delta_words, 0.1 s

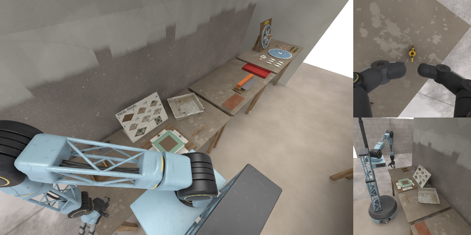R -454 1012 83, -1 100 -4, -34 -4 -94, 17, tips 0 -21 158, 30 125 157, 0 19 160, -30 124 157. Base. Head -43 50. Camera 1081, 0 77 64, 100 0 0

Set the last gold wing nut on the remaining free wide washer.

R left 7 down 16 near 5 tipnear 1 tipleft 1 open 1t500500500i500500500m500500500r500500501 B500500500
